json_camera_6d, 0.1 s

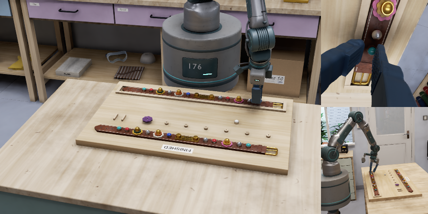R 345 -38 1649, 10 72 68, 26 -68 68, 17. Camera 888, -3 -86 -51
{"arm": {"position": [0.345, -0.038, 1.649], "rotation": [-0.961, -0.109, 0.253, 0.258, -0.682, 0.685], "gripper": 0.017}}

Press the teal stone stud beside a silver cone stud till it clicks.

{"arm": {"position": [0.343, -0.030, 1.647], "rotation": [-0.961, -0.109, 0.252, 0.258, -0.679, 0.688], "gripper": 0.017}}
